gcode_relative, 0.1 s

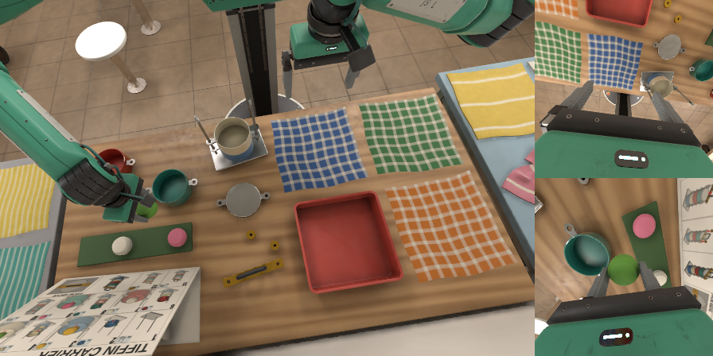R 602 -378 132, 0 0 -100, 98 -21 0, 55. L 492 95 378, 0 0 -100, 0 -100 0, 110. Base. Camera 816 -29 763, -36 -1 -93, 14 99 -6

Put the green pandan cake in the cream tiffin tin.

T1 G91 G1 X-6.5 Y19.8 Z3.6 A0.0 B0.0 C-2.1 S52.7
